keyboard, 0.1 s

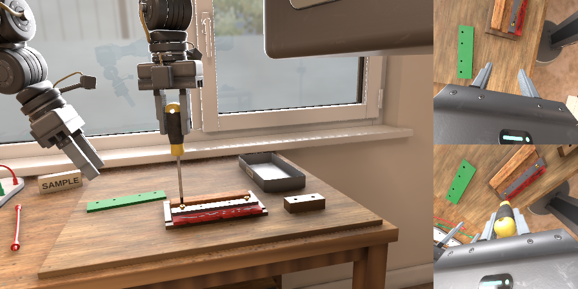R -84 100 584, 0 100 0, 96 0 -27, 33. L -238 163 560, 47 88 10, 20 0 -98, 56. Camera 1048, -1 23 97, 100 5 0

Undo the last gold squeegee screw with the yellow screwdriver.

R> a1 e8 x32
